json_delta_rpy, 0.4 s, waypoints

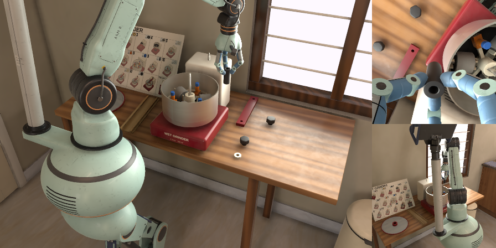R 406 -274 286, -1 -1 -100, -6 100 -1, 18, tips 0 -17 146, 15 9 146, -14 8 146. Base. Camera -765 -689 979, 71 36 -61, 44 -90 -2

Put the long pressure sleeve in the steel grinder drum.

{"arm": {"position": {"x": -43.8, "y": 128.7, "z": 53.7}, "rotation": {"roll": 0.1, "pitch": 0.5, "yaw": -3.5}, "grip": 0.02, "thumb": {"thumb_x": 0.0, "thumb_y": 11.8, "thumb_z": -5.3}, "index": {"index_x": -14.0, "index_y": -8.9, "index_z": -8.0}, "middle": {"middle_x": 12.6, "middle_y": -7.9, "middle_z": -6.8}}, "base": {"forward": -0.1, "left": -0.2, "turn_left": 0.0}}
